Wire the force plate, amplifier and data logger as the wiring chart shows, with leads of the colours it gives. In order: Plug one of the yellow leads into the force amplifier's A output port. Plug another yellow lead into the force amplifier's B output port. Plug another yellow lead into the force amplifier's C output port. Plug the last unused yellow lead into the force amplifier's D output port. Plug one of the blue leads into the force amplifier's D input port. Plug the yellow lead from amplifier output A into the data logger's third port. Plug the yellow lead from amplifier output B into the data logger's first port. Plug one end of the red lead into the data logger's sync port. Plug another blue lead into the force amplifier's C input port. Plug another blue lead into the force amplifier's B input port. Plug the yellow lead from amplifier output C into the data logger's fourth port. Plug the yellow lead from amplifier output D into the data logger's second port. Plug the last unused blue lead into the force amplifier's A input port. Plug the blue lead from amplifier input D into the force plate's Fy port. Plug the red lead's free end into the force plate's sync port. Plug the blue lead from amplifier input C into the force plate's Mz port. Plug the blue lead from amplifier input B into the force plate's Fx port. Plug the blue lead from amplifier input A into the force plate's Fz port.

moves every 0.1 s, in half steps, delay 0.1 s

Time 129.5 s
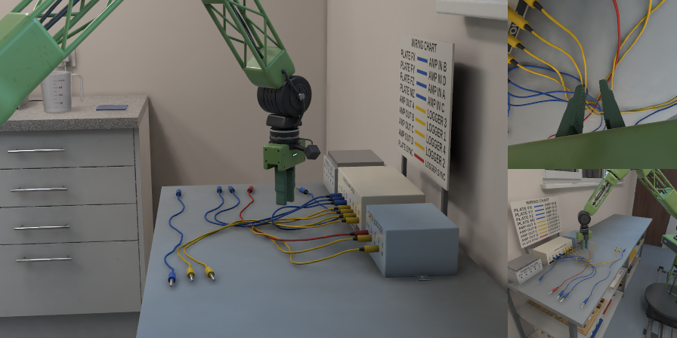C513 R514620674501600500446500416024e457469626

R430500389499538502500
R429500391499540502500
R430500389499540502500
R430500389499538502500
R429504391499538502500
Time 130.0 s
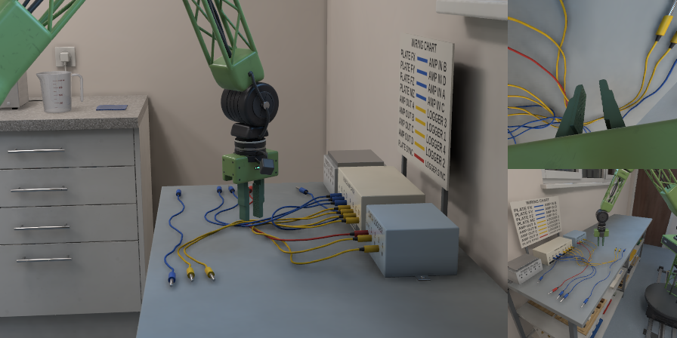C513 R495620645500600500419500441024e451455612

R431516392497538501500
R436528400497538501500
R451538424500530500500
R467540451500522500500
R484528476
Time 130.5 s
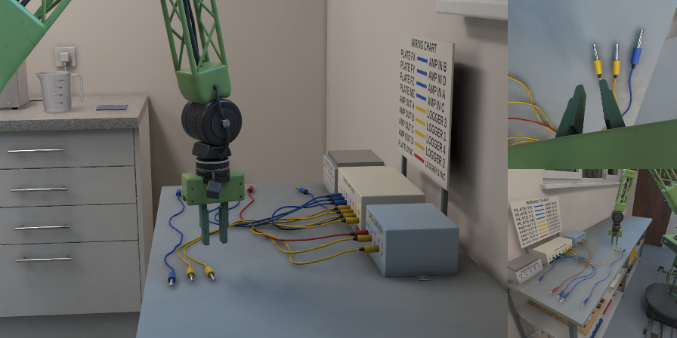C513 R479625618500600500404501470024e452451602

hold
R500500500499500502500
hold
hold
R500516500
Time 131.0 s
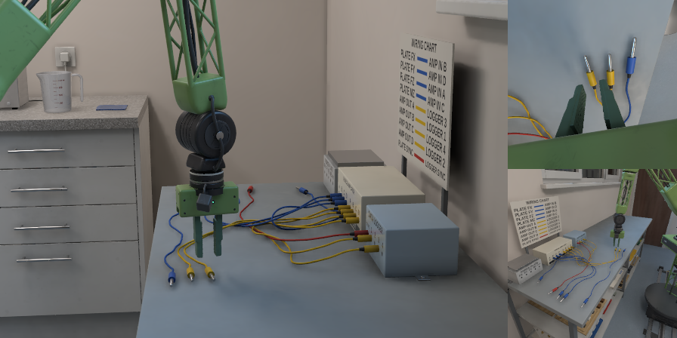C513 R477629615500600500403500475024e455453602

R501534503
R501540503
R499532502
R498526499
R500522500
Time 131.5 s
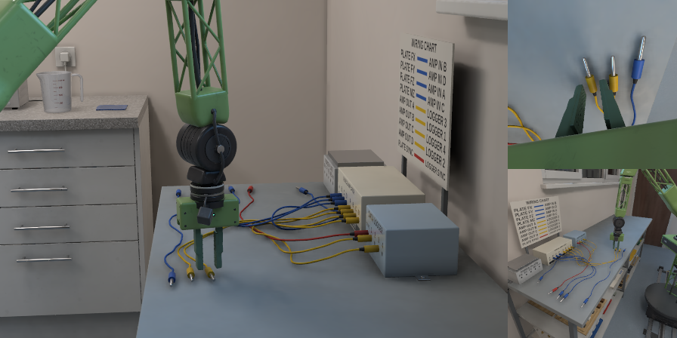C513 R477636615500600500403500475024e460459605

R500512500
hold
hold
R500500500500500500476
hold
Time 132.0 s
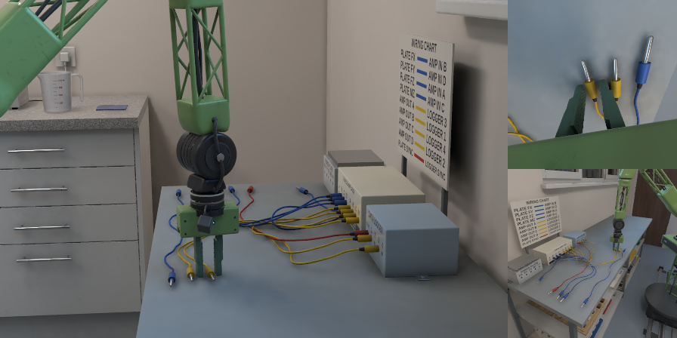C513 R477639615500600500403500475024e462461607

hold
hold
hold
hold
hold
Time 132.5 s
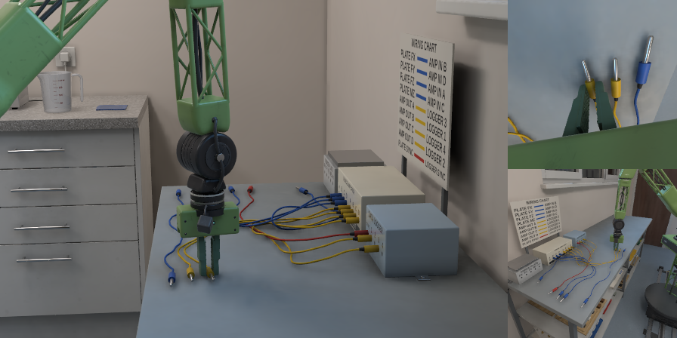C513 R477639615500600500403500475012e462461607

hold
R500472500500496500500
R503442499500488500500
R510408499500470500500
R529394499500452500500
R563404498500442500500
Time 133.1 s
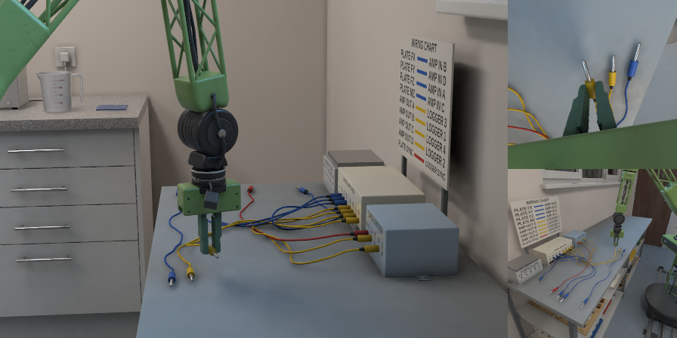C513 R478625616500600500408500460012e454452601

R596430495500440500500
R619468495500440500500
R626490495500442500500
R631504495500442500500
R633510497500440500500
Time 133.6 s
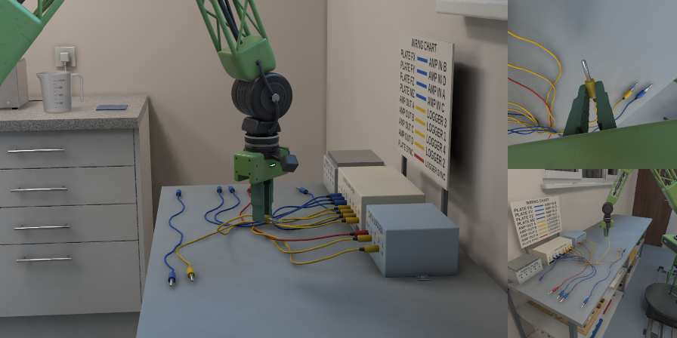C513 R506612614499600500443499418012e454447590

R631514495501440498500
R626528495501440498500
R614552496501442498500
R594572498499446497500
R564574500499464497500
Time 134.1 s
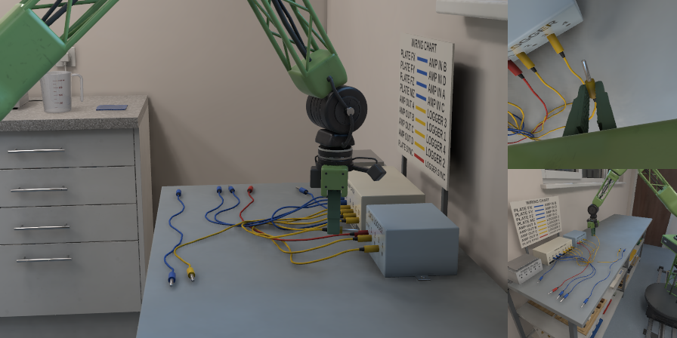C513 R538620614499600500494500400012e473462588

R532560502501482498500
R512532503
R504512500
hold
hold
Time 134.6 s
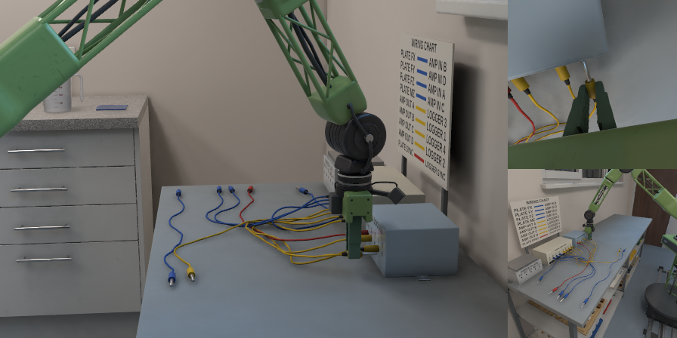C513 R545630614500600500506500400012e482473590

hold
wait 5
R507500500
R517502499
R529502499
R537500502
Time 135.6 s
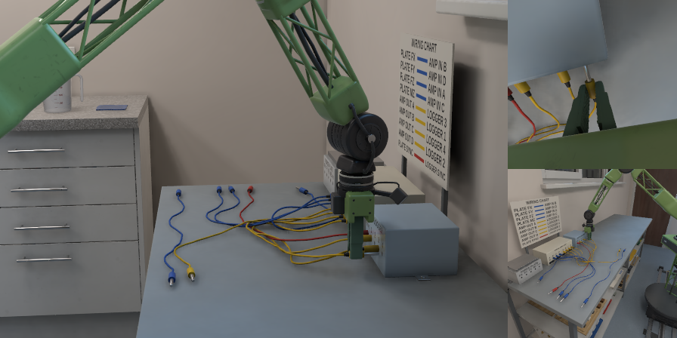C513 R547631614500600500506500400012e483474589

R543498504
R544500502
R537500502
R525500502
R509498501
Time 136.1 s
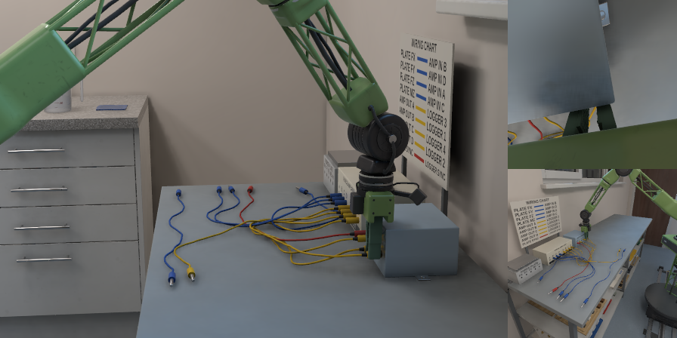C513 R555631614498600500506500400012e487479589

R502498501
R500498500
R500498500
hold
hold
R500498500499500497512
